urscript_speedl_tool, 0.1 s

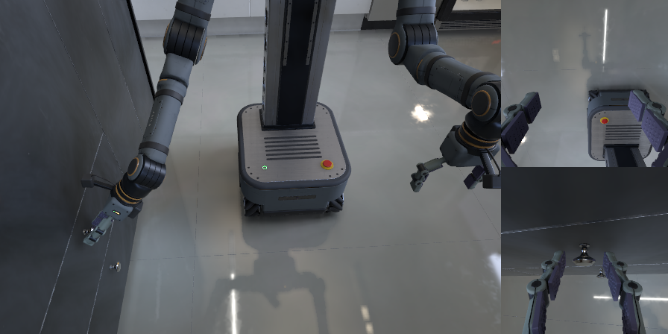R -381 732 419, -68 70 -23, -6 26 97, 50. L 408 579 436, 0 100 0, -100 0 -6, 106. Camera 860, 0 76 65, 100 0 0

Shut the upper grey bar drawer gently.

speedl(in_tool([-0.037, 0.005, -0.084, 0.00, 0.05, -0.03]), a=5) # right
rq_move(111) # right
speedl(in_tool([0.000, 0.000, 0.000, 0.00, 0.00, 0.00]), a=5) # left
rq_move(0) # left
